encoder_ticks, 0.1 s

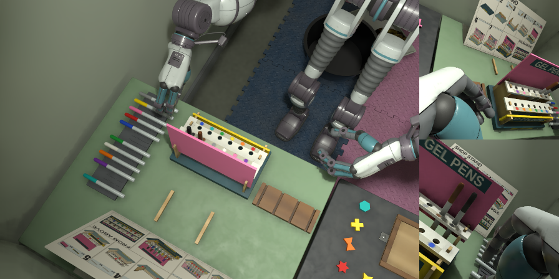R joints 2 15 17 124 36 -55 -20, 566 -348 113, 41 4 -91, 89 19 40, 23, tips 21 36 153, 30 79 155, 5 79 155. L joints 0 21 0 133 57 -70 49, 441 86 163, -12 -88 -47, -95 -3 31, 40, tips 21 -28 153, 30 -88 155, 6 -88 154. Torso joints 526. Camera 927 47 1147, -30 -22 -93, -57 82 -1
2075,2218,2244,3462,2459,1424,1821,23,21,36,153,30,79,155,5,79,155,2045,2283,2053,3558,2695,1257,2601,40,21,-28,153,30,-88,155,6,-88,154,526

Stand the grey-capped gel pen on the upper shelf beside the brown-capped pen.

2071,2205,2261,3425,2511,1423,1845,23,22,37,153,30,79,155,5,79,155,2045,2283,2053,3557,2695,1257,2601,40,21,-27,153,30,-88,155,6,-88,154,526
